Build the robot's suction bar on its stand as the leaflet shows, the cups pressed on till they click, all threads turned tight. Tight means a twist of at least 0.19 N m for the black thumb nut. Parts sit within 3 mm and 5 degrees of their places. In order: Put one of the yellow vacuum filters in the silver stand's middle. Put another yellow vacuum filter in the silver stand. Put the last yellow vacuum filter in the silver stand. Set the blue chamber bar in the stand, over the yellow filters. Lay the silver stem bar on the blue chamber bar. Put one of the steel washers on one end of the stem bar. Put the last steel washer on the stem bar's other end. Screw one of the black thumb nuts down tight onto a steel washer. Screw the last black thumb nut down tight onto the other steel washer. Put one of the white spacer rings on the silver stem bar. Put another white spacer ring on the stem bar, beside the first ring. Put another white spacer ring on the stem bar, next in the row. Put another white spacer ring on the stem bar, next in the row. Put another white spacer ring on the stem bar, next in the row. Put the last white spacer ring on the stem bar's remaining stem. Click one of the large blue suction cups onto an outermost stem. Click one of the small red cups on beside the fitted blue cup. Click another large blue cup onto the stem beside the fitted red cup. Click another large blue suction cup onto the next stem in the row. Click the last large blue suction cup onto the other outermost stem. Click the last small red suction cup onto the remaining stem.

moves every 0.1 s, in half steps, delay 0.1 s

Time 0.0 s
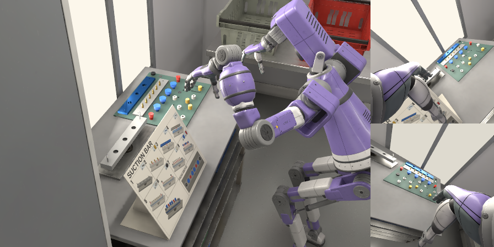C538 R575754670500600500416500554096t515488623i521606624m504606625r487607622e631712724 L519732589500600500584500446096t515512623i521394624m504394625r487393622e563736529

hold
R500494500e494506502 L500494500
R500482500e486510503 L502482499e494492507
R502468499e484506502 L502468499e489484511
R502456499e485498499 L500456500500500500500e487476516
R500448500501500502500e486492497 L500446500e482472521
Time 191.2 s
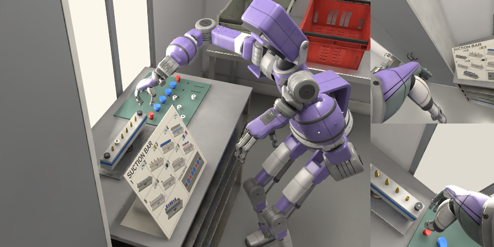C538 R459781643500600500403500525031t515524625i524570625m506570626r490540566e525722696 L554705476500600500593500537096t515512623i521394624m504394625r487393622e618718477

R542508599
R543508600501502498500
R546506596
R547506595
R552506594498502499500
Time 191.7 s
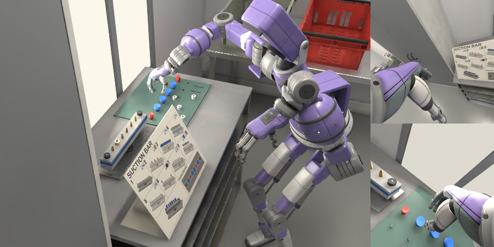C538 R471783669500600500404500526031t515524625i524570625m506570626r490540566e546722713 L554705476500600500593500537096t515512623i521394624m504394625r487393622e618718477

R559506588e597502535
R566506581500502500500e599506529
R575506571501504498500e606506522
R588506552
R597508535501502498500
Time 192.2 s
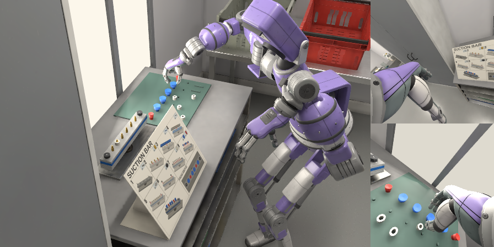C538 R489785690500600500404500529031t515524625i524570625m506570626r490540566e573723722 L554705476500600500593500538096t515512623i521394624m504394625r487393622e618717477

R599512521500502500500
R596526512e596496490
R573548503e569508491
R546564500
R522558500
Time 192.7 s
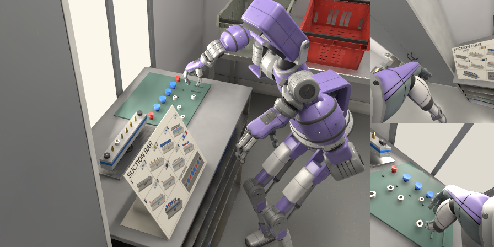C538 R512792694500600500405500530031t515524625i524570625m506570626r490540566e599722721 L554705476500600500593500538096t515512623i521394624m504394625r487393622e618717477

R506538502
R502522501
R500512500
R500506500
hold
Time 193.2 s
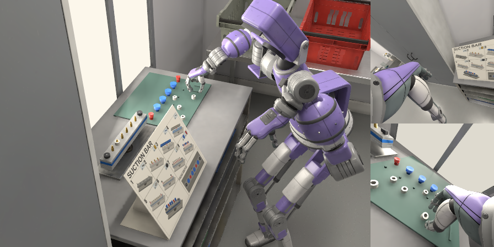C538 R513800694500600500405500530031t515524625i524570625m506570626r490540566e599724721 L554705476500600500593500537096t515512623i521394624m504394625r487393622e618717477

R500500500
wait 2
R493510500
R488522499
R488528499
R493530500t500504500i500498500m500497500
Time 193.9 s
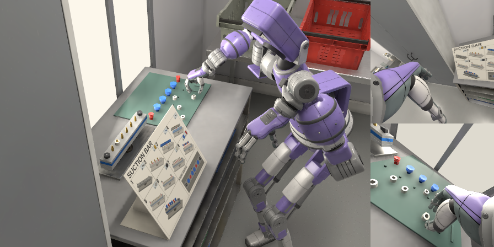C538 R512803694500600500404500530031t515524625i524570625m506570626r490540566e596725722 L554705476500600500593500537096t515512623i521394624m504394625r487393622e618717477

R497528501t500506500i500495500m500494500
R499522502t500506500
R500512500t500505500i500495500m500494500
Rt500505500i500495500m500494500
R500500500t500505500i500495500m500494500
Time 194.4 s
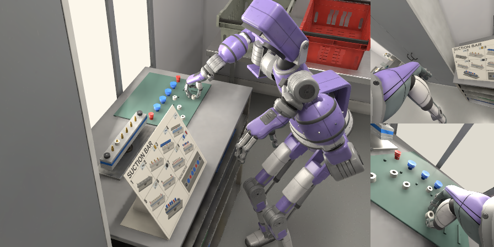C538 R511809694500600500404500530019t515530625i524565625m506564626r490540566e593727722 L554705476500600500593500537096t515512623i521394624m504394625r487393622e618717477

Rt500505500i500495500m500494500
Rt500503499i500499500m500498499
Rt501508497i499497499m500498498r500500499
Rt501512496i499496498m500496497r500500497
Rt501509497m500496498
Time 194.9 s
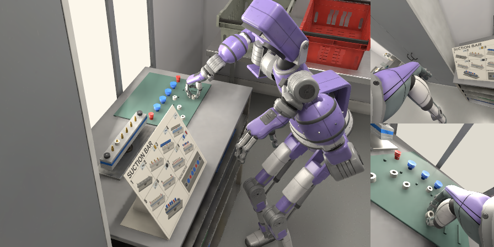C538 R511809694500600500405500530014t515532625i524562626m506560626r490540566e593727722 L554705476500600500593500537096t515512623i521394624m504394625r487393622e618717477

R500496500r500500497
R500478500r500500497e509498497
R500456500e518488498
R497428498r500500497e523478499
R489410498500502500500
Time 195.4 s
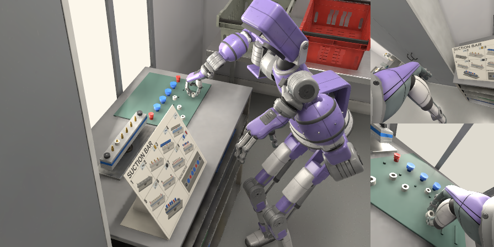C538 R511804694500600500405500530013t515533624i524562625m506559625r490540561e595726722 L554705476500600500593500537096t515512623i521394624m504394625r487393622e618718477

R467410487r500501497
R444420476t501510497
R420450460t501511497i499494498m500495498r500501498
R410478448r500501499e381508501
R412490433500502500500r500501499e373512491
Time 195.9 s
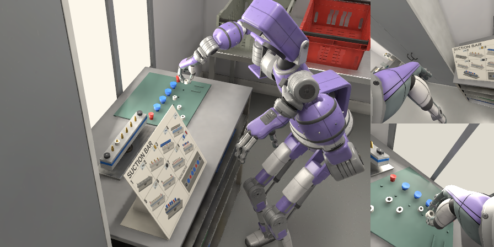C538 R500784690500600500405500531012t515533624i524562625m506559625r490541557e586721723 L554705476500600500593500538096t515512623i521394624m504394625r487393622e618717477

R423492421r500501499
R432492412r500501499
R434492405
R440494403502502501500
R441492399
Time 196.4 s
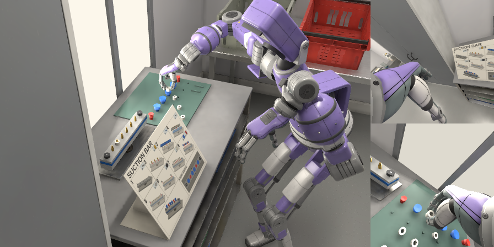C538 R479781668501600500405501532012t515533624i524562625m506559625r490543556e553722717 L554705476500600500593500537096t515512623i521394624m504394625r487393622e618717477

R442492400
R445494402e407490427
R444494404
R443490403499502502500
R444494401
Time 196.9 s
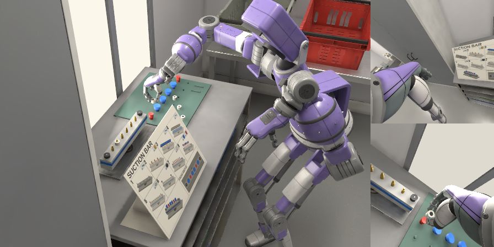C538 R464779642500600500405500532012t515533624i524562625m506559625r490543556e526721698 L554705476500600500593500538096t515512623i521394624m504394625r487393622e618717477

R444492401
R445492400
R444492401e453494398
R444494401e461494394
R444494404501502503500e468498387
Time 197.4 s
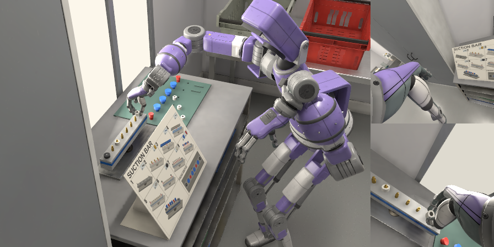C538 R449778615501600500406501533012t515533624i524562625m506559625r490543556e510720672 L554705476500600500593500538096t515512623i521394624m504394625r487393622e618717477

R448500409
R455506421
R469516450
R486522478
R495520497
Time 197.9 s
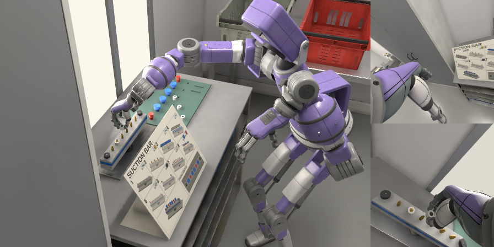C538 R436779593501600500406500534012t515533624i524562625m506559625r490543556e505722645 L554705476500600500593500538096t515512623i521394624m504394625r487393622e618717477

R496512499
hold
R500502500
hold
hold
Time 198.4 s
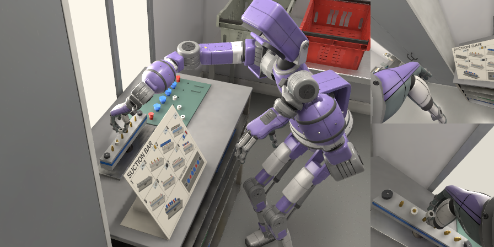C538 R436781592500600500406500534012t515533624i524562625m506559625r490543556e505724644 L554705476500600500593500537096t515512623i521394624m504394625r487393622e618717477

hold
hold
R500508500
R503516499
R503522499
R502524501
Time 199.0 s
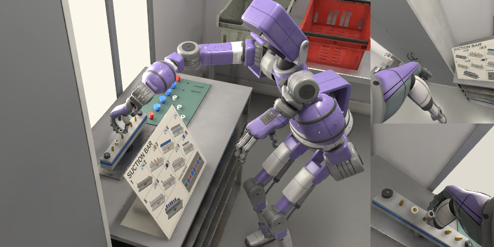C538 R436783592500600500406500534012t515533624i524562625m506559625r490543556e505725644 L554705476500600500593500537096t515512623i521394624m504394625r487393622e618717477

R500524500
R500522500
R500514500
hold
hold
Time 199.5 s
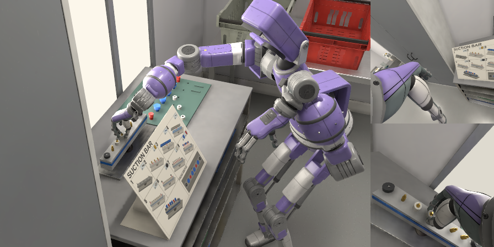C538 R436789593500600500406500534012t515533624i524562625m506559625r490543556e505728644 L554705476500600500593500538096t515512623i521394624m504394625r487393622e618717477

R500502500t500508498i499495499m500496499
Rt500503499i500498499m500499499
Rt500499500i500501500m500501500
Rt500499500m500501500
Rt500498500i500502500m500502500
R500498500t500498500i500503500m500503500
